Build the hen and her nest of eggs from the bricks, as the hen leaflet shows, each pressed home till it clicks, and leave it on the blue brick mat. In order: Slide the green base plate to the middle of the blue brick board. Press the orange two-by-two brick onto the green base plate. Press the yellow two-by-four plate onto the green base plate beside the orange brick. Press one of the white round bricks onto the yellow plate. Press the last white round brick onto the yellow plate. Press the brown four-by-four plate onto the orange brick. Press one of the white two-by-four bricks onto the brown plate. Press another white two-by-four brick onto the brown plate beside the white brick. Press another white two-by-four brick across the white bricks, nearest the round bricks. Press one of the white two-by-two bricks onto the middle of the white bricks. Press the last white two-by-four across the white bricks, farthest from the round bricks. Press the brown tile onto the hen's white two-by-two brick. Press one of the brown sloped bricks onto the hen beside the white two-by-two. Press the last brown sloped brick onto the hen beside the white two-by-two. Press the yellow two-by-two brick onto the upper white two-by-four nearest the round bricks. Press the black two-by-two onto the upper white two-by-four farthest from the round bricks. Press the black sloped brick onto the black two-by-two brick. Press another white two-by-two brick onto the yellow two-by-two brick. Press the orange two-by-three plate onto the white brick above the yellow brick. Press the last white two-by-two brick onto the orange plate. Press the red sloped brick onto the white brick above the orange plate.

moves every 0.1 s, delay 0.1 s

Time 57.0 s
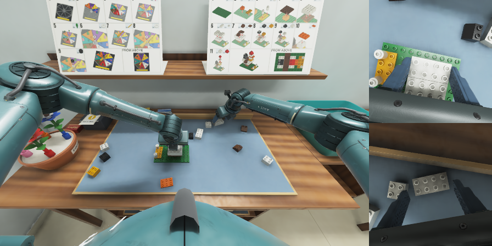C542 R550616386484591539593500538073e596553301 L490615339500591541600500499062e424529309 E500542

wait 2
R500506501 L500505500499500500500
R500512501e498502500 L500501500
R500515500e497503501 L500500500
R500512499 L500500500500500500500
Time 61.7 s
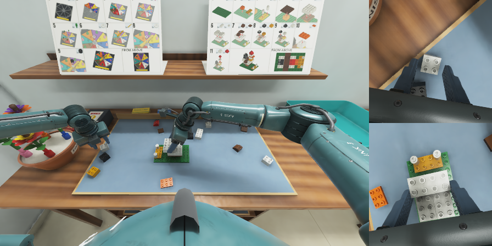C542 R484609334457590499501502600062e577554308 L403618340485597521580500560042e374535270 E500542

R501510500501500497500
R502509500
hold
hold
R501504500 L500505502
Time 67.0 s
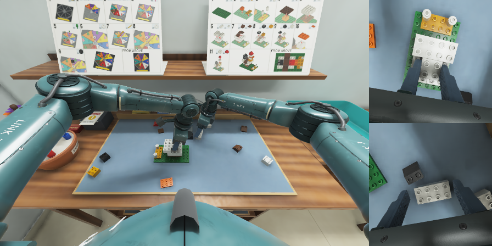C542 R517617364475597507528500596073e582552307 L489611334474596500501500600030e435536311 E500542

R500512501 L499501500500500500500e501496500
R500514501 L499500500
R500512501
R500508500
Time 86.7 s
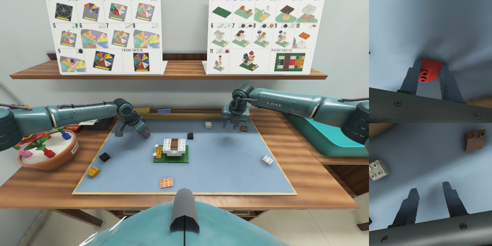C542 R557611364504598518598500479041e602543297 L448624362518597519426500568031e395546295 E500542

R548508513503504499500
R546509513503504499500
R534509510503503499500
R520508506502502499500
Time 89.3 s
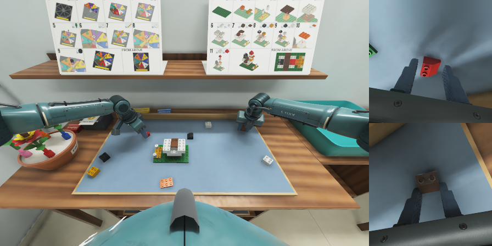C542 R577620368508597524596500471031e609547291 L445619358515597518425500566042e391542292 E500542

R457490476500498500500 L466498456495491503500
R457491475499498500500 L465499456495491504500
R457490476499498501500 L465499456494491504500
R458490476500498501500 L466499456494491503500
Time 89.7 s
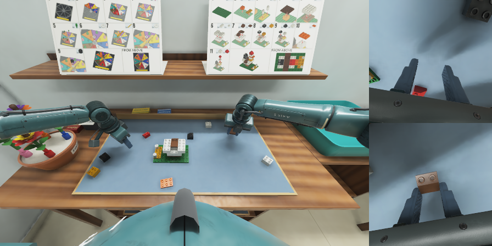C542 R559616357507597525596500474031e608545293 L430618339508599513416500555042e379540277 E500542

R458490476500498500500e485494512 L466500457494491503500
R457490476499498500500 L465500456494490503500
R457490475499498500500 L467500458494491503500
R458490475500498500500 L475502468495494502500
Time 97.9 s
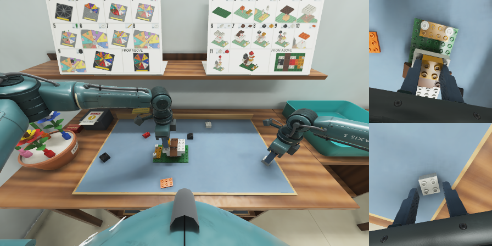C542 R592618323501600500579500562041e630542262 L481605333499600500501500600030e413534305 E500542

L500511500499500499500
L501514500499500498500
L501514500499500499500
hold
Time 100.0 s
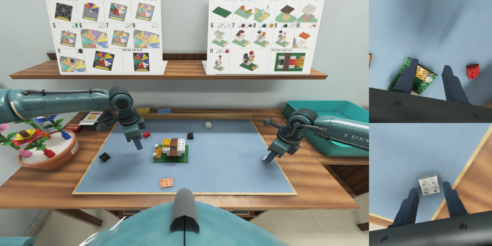C542 R592618323500600500579500562041e630542262 L452604331501600500463501593041e390533290 E500542

L455511496500483500500e476506473
L455511496500482500500e478505472
L455510495500482501500e481505473
L455509496500483501500e482505472
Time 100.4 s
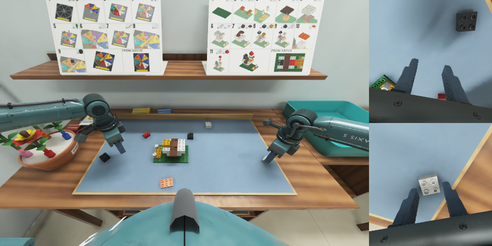C542 R592618323501600500579500562041e630542262 L430609329501600500437500577041e379535278 E500542

L455510496500483500500e485505474
L458512496499484500500e489505479
L471515497499489501500
L486517499500494501500
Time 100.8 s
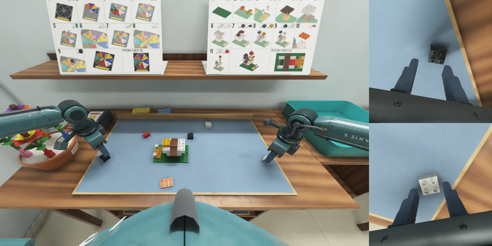C542 R592618323500600500579500562041e630542262 L411614327500600500420501559041e373538267 E500542

L496511500
hold
hold
hold
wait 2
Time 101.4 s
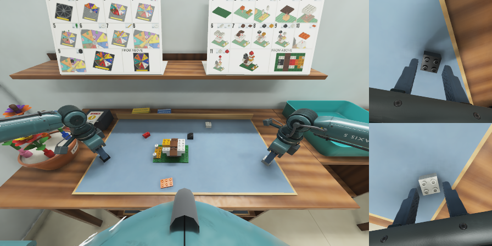C542 R592618323501600500579500562041e630542262 L409618327500600500418500557041e372539266 E500542

L501500500
hold
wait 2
L500506501
L500512501
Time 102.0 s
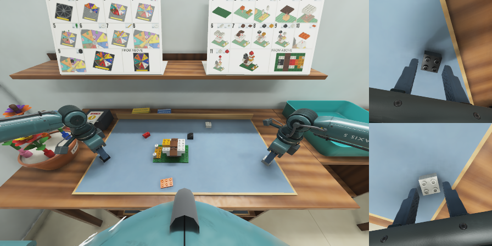C542 R592618323500600500579500562041e630542262 L410618327500600500418500557041e372539266 E500542

L500514500
L500512500
L499507500
hold
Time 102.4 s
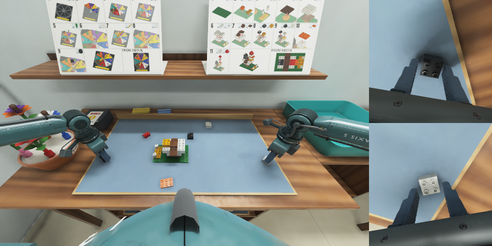C542 R592618323501600500579500562041e630542262 L410623327500600500418500557041e373541268 E500542

hold
L500500500500500500460
hold
hold
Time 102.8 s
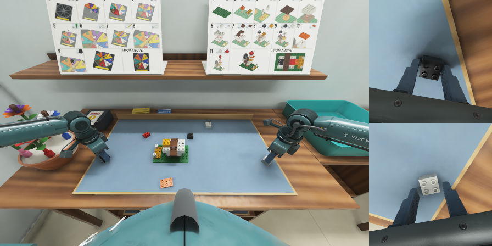C542 R592618323500600500579500562041e630542262 L410624327500600500418500557033e373541268 E500542

hold
L501499500500501500500
L506492501500502500500
L514484502500504500500
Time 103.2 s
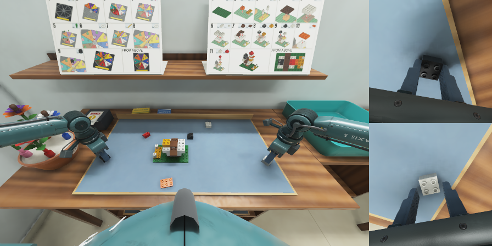C542 R592618323501600500579500562041e630542262 L410624327500600500418500557030e373541268 E500542

L529481502500509500500
L544481503500514499500e512492521
L550481503500516500500e516489526
Re500498501 L551481503500516500500
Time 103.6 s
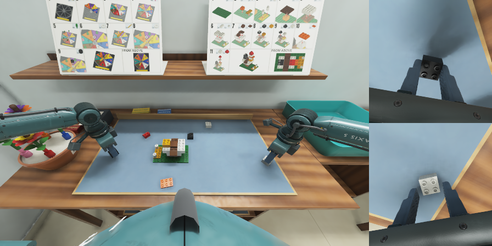C542 R592618323501600500579500562041e630542262 L422616328500600500426500568030e376539273 E500542

L550481503500516500500
L551481504500516499500
L550482504500516499500
L550481504500516499500
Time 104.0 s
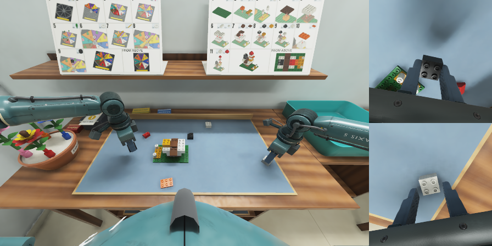C542 R592618323501600500579500562041e630542262 L447607330500600500448500586030e386534286 E500542

L550481503500515499500
L550481503500515500500
L551481504500516500500
L550481504500516500500e540490521
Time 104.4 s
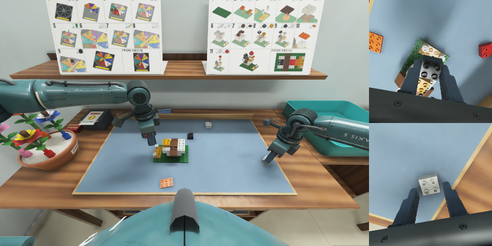C542 R592618323501600500579500562041e630542262 L469598331501600500470500595030e400531298 E500542

L551482503500516499500e541489518
L549486503500515499500
L542503503500513499500
L533522502500511500500
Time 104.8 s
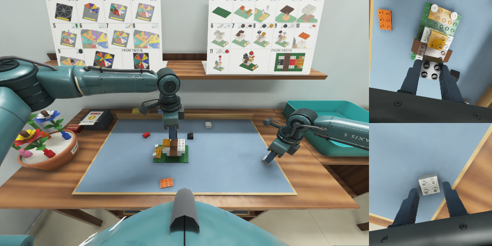C542 R592618323501600500579499562041e630542262 L489592333501600499491501600030e418527306 E500542

L518529502500506500500
L506525501
L500515500
L499507500
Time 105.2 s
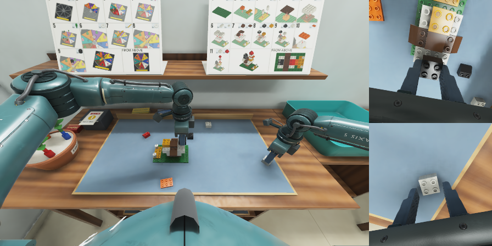C542 R592618323501600500579500562041e630542262 L498603333501600499501501600030e428534310 E500542

hold
hold
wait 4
L500500499
hold
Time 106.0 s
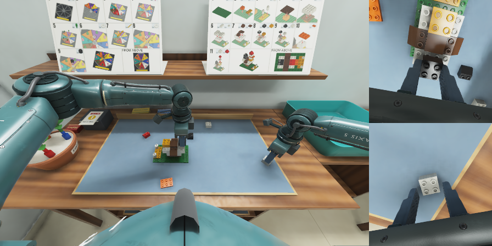C542 R592618323500600500579500562041e630542262 L498604333501600499501501600030e427535310 E500542

hold
hold
L497501501501501500500
L496503501
L497504500
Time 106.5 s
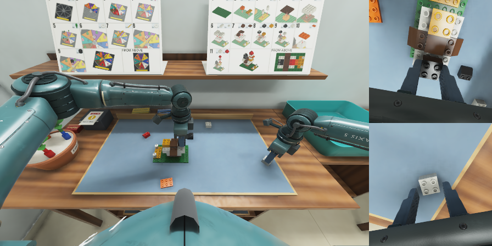C542 R592618323500600500579500562041e630542262 L497604333501600500502500600030e427535310 E500542

L499505500
L500507500e500501500
L500509500e500502500
L499509500500500501500e503503501
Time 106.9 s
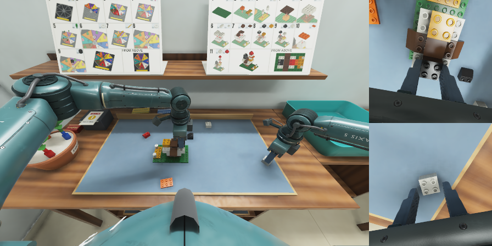C542 R592618323500600500579500562041e630542262 L497606333501600500502500600030e426535310 E500542

L498511500499500502500e504503501
L497510500499500502500
hold
hold
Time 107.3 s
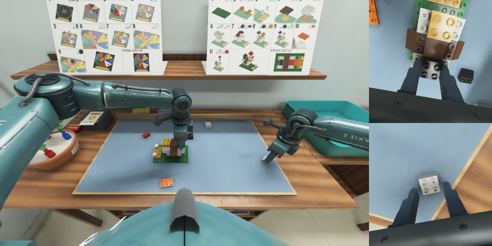C542 R592618323500600500579499562041e630542262 L497607334500600500502500600030e427535310 E500542

hold
L499505500500500500500
L499501500500501500511
L500500500
L500499500
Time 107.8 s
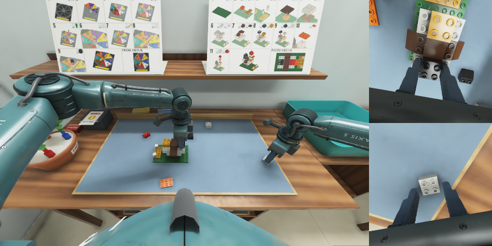C542 R592618323501600500579500562041e630542262 L497606333500600500502500600033e427535310 E500542

hold
L500498501
L501490502
L504482506
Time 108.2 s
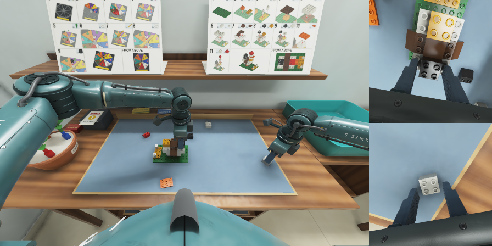C542 R592618323500600500579500562041e630542262 L497606333500600500503500600041e427535310 E500542

L510481521
L516488535
L519504541
L519521539
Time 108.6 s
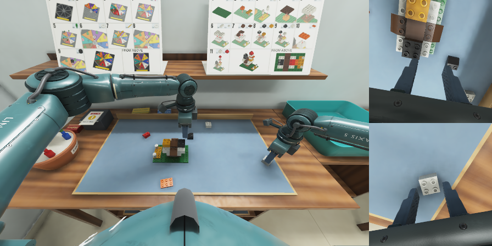C542 R592618323501600500579500562041e630542262 L502599345500600500503500600041e434533311 E500542

L516533535
L513539529e538525498
L509534520e529520496
L505524512
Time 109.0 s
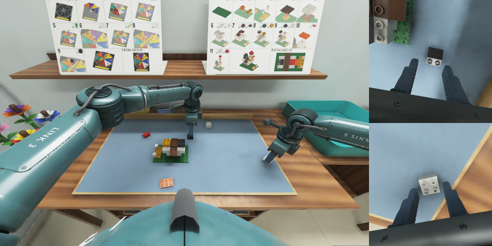C542 R592618323501600500579499562041e630542262 L508611357500600499503501600041e451543311 E500542

L502513505
hold
L500500501501499500500
hold
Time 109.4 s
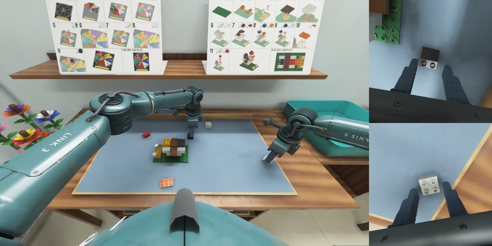C542 R592617323501600500579500562041e630541262 L509618360500600500502500600041e456547310 E500542

hold
L499507498
L499514497
L500517497
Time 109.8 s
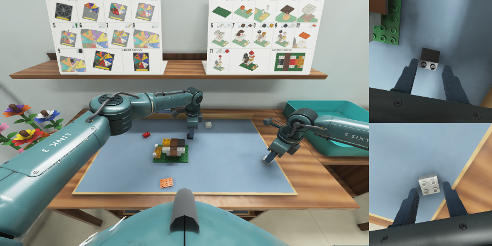C542 R592617323500600500579500562041e630541262 L509620360500600500502500600041e456547310 E500542

L500516499
L500510500
hold
L500500500
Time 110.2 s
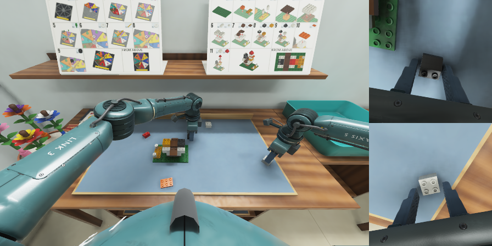C542 R592618323500600500579500562041e630541262 L509625360500600500502500600041e456551309 E500542

L500500500500500500460
hold
hold
hold
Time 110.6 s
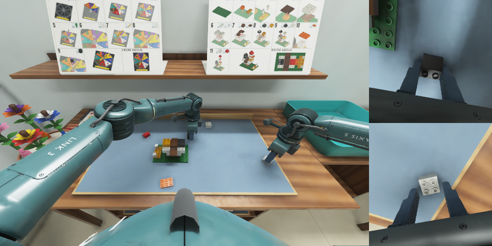C542 R592618323500600500579500562041e630541262 L509625360500600500502500600031e456551309 E500542

L500499500
L500492500
L500482499
L498470496
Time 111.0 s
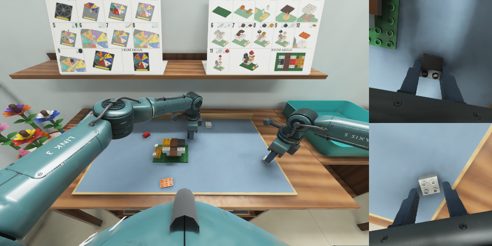C542 R592618323500600500579500562041e630541262 L509622359500600500502500600031e456550310 E500542

L496462491e481473504
L492462481
L488467472
L485472467
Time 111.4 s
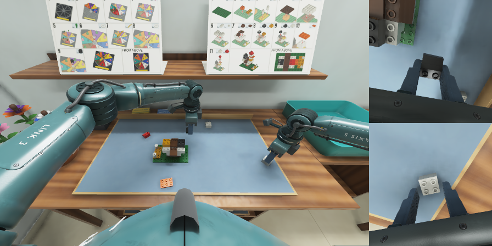C542 R592618323500600500579500562041e630542262 L507607353500600501502499600031e447540311 E500542

L484476464499501500500
L484481463e468482495
L485486465
L490500476
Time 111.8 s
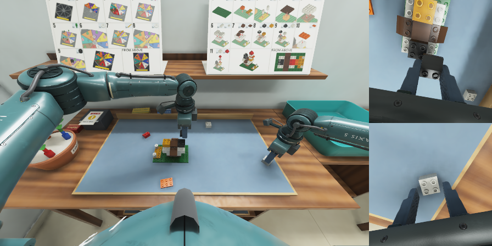C542 R592618323500600500579500562041e630542262 L500597338500600501503499600031e432531310 E500542

L496512490
L500512498
L500506500
L500502500
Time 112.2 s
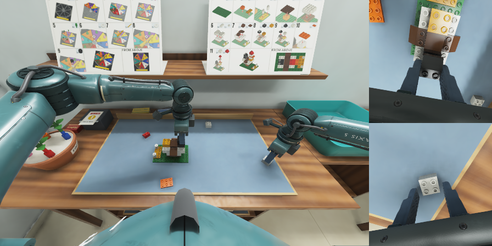C542 R592618323500600500579500562041e630542262 L498600333500600500503500600031e428532309 E500542

hold
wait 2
L501501500499499501500
L501502500499499502500
L501504500
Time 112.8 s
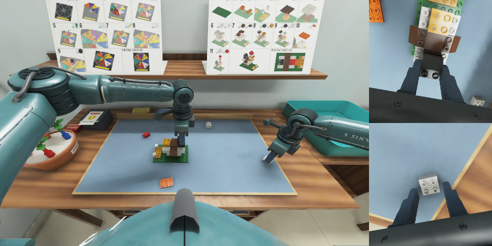C542 R592618323501600500579500562041e630541262 L498600333500600500503500600031e428532310 E500542

L500505500
L500506500
L499508500
L498511500500500499500
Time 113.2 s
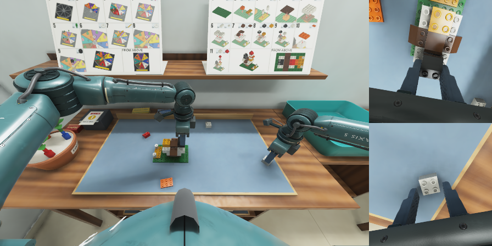C542 R592618323501600500579499562041e630542262 L498602333498600500502500600031e429533310 E500542

L497513500
L497514500
hold
hold
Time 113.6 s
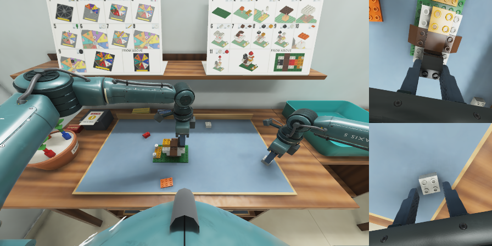C542 R592618323500600500579499562041e630542262 L498602334499600500502500600031e429533310 E500542

L498507500
L499501500
L500497500
L500495499
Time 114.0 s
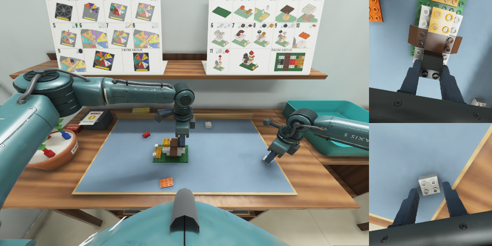C542 R592618323501600500579500562041e630542262 L498602333499600500502500600031e429533310 E500542

hold
L500498500
hold
hold
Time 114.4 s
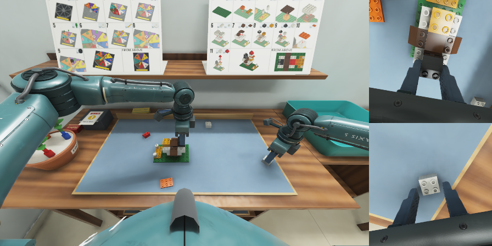C542 R592618323500600500579500562041e630541262 L498601333499600499502501600031e428533310 E500542

L501502500500500501500
L500506500
L498512500e499503500
L496516500500500499500e497506500
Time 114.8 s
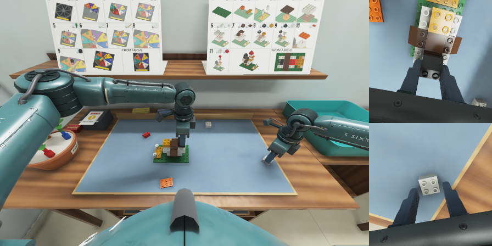C542 R592618323500600500579500562041e630541262 L498602333498600500502501600031e429533310 E500542

L495516500e497506500
hold
hold
hold
R498506502 L498508500
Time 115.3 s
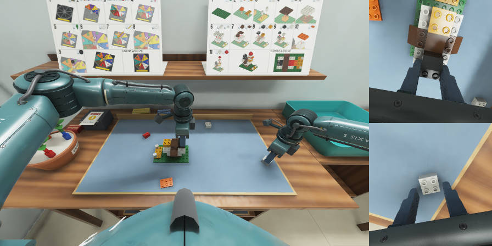C542 R592618323500600500579499562041e630542263 L498603334500600500502500600031e428534310 E500542

R497511503 L500501500500500501500
R498513502 L500499500
R500512500
R500507499
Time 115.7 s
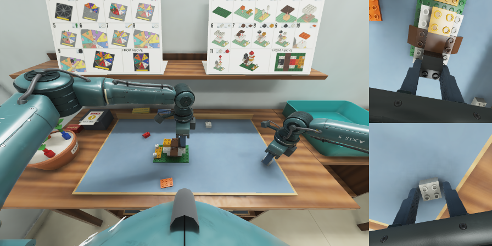C542 R591622324501600500579500562041e629543263 L499603333500600500502500600031e429533310 E500542

hold
hold
R500500500500500500460 L500500500500500500510
hold
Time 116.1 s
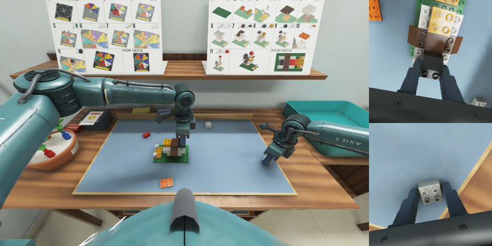C542 R591624323501600500579500562041e629543264 L499603333500600500502500600031e429533310 E500542

hold
hold
R500499500 L500499500
R499490500 L500492500
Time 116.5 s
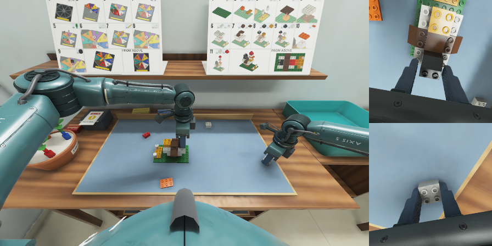C542 R591624324501600500579500562030e629543264 L499603333500600500502500600041e429533310 E500542

R496480501500501500500 L500484498
R482473502500503500500 L496477489500498500500
R467472503500506500500 L492477479500496500500
R456477504500508500500 L488493470500494500500
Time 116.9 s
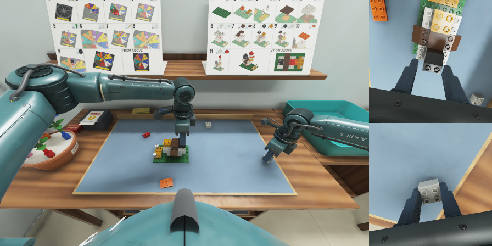C542 R588616324500600500580500560030e629542264 L498596331499600500501500600041e427530309 E500542

R451485505500509501500 L485511464500493500500e479497494
R449488505500509501500e480494533 L484521461499493499500
R449488505500509501500e476491535 L484522462499493500500
R449489505500509500500e475495534 L484524463499493500500
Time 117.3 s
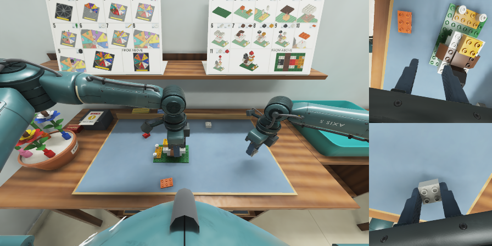C542 R567608326500600500587500549030e622539277 L492598316500600501491499600041e419528307 E500542

R449489505500509500500e472496533 L486528466500494500500
R448489505500509501500e467495533 L490535474500496500500
R449488505500509501500 L493539484499497500500
R450488505500509501500 L497531493
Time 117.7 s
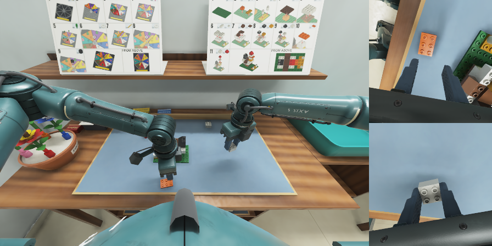C542 R547603328500600500592500538030e609537292 L486609303500600501483499599041e414534306 E500542

R449488505501509501500 L499521497
R449488505501509500500 L500511500
R449488505500509500500
R449489505500509501500
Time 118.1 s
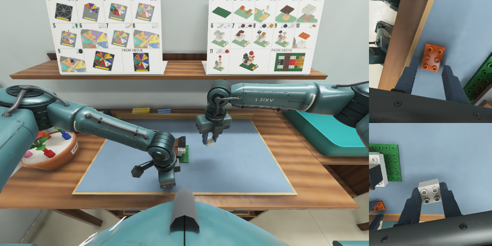C542 R522597330500600500597500524030e592535303 L485621300500600500481500598041e415540306 E500542

R450489505501509501500e455492514
R449488505501509501500
R449490505500509501500
R452498504500509501500
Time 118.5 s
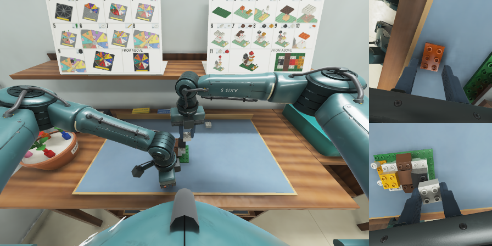C542 R502593332499600501599501511030e571532310 L485621300500600500481500598041e415540306 E500542

R458508504501508500500
R474516503
R491520501
R499515501500500501500 L500500500
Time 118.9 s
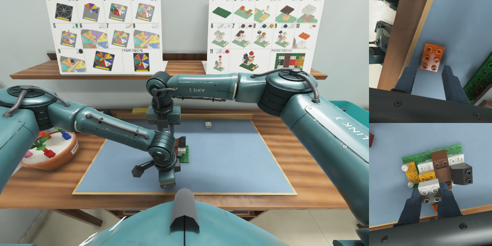C542 R482594333499600500600501499030e554534311 L485621300500600500481500598041e415540306 E500542

R501507500
R501502500
hold
hold
